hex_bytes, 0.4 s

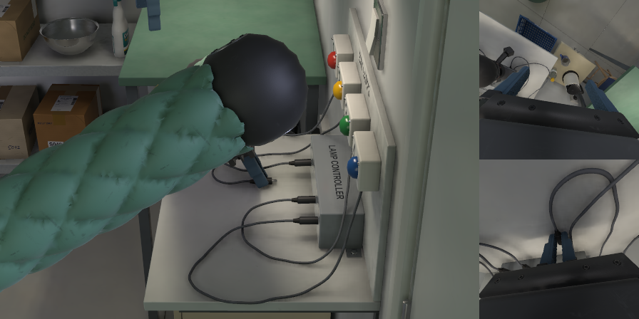R 25 774 1208, 43 90 1, -3 1 100, 11. L -176 525 1383, 0 100 0, -29 0 96, 110. Camera 789, -1 52 85, 100 2 0

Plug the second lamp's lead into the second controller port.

6E772470682680083AFF97FF7FF800800800800000
